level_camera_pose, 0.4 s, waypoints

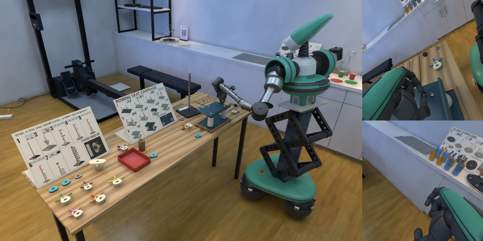R 883 771 2270, -32 94 13, 36 -1 93, 34, tips 16 13 110, 15 80 110, 6 44 74, -10 40 66, -21 39 60. L 304 800 1662, 0 100 0, -44 0 -90, 3, tips 18 -33 107, 18 -58 108, 7 -45 63, -10 -43 56, -22 -42 51. Base. Camera 940, 0 49 87, 100 -1 0
R721693818468594513536499593034t500500500i500500500m500500500r500500500l500500500 L576700666500600500456500410003t500500500i500500500m500500500r500500500l500500500 B500500500

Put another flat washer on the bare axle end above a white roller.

R721693818468594513536499593035r500500499l500500499 L579703664500600500456500410000t500494497i501506497m500501501r500501502l501501501
